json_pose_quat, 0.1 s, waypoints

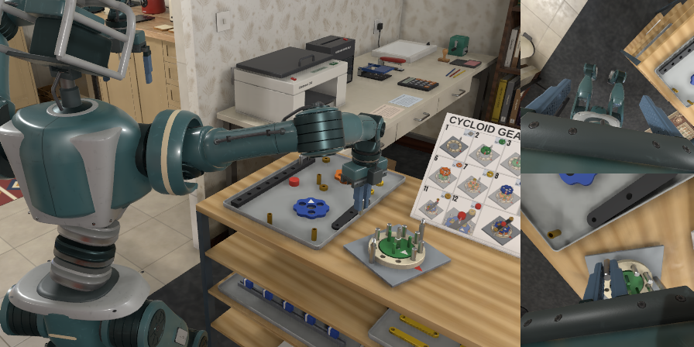R 244 -607 108, 0 0 -100, 71 -70 0, 11. L 351 28 371, 0 0 -100, 0 -100 0, 110. Base. Camera -868 -571 780, 86 17 -47, 19 -98 -1
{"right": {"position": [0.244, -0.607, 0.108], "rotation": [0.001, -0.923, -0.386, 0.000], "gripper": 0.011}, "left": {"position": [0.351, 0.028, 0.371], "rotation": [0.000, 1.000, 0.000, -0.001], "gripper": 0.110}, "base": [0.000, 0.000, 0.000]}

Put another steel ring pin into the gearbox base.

{"right": {"position": [0.200, -0.636, 0.109], "rotation": [0.003, -0.918, -0.397, 0.002], "gripper": 0.000}, "left": {"position": [0.351, 0.028, 0.372], "rotation": [0.000, 1.000, 0.000, 0.000]}}
